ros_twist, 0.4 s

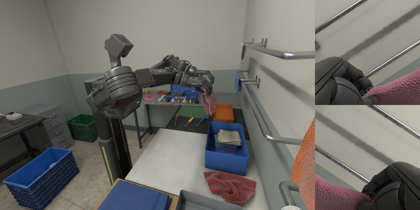R 565 -4 1213, 50 21 -84, 86 0 51, 1, tips 14 34 103, 18 48 105, 4 48 104, -10 50 101, -23 49 91. L 564 159 1212, 50 -21 -84, -86 -1 -51, 2, tips 13 -34 103, 18 -49 105, 4 -50 105, -10 -44 101, -23 -51 91. Base. Camera 618 -715 1447, -38 84 -38, 92 38 -9

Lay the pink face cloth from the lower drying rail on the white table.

right_twist: {linear: {x: -0.074, y: -0.070, z: -0.129}, angular: {x: 0.01, y: 0.21, z: 0.00}}
right_gripper: {position: 0.000}
right_thumb: {thumb_x: 0.000, thumb_y: 0.000, thumb_z: 0.000}
right_index: {index_x: 0.000, index_y: 0.000, index_z: 0.000}
right_middle: {middle_x: 0.000, middle_y: 0.000, middle_z: 0.000}
right_ring: {ring_x: 0.000, ring_y: 0.000, ring_z: 0.000}
right_little: {little_x: 0.000, little_y: 0.000, little_z: 0.000}
left_twist: {linear: {x: -0.076, y: -0.073, z: -0.127}, angular: {x: -0.01, y: 0.22, z: -0.01}}
left_gripper: {position: 0.000}
left_thumb: {thumb_x: 0.000, thumb_y: 0.000, thumb_z: 0.000}
left_index: {index_x: 0.000, index_y: 0.000, index_z: 0.000}
left_middle: {middle_x: 0.000, middle_y: 0.000, middle_z: 0.000}
left_ring: {ring_x: 0.000, ring_y: 0.000, ring_z: 0.000}
left_little: {little_x: 0.000, little_y: 0.000, little_z: 0.000}
cmd_vel: {linear: {x: 0.000, y: 0.000}, angular: {z: 0.000}}
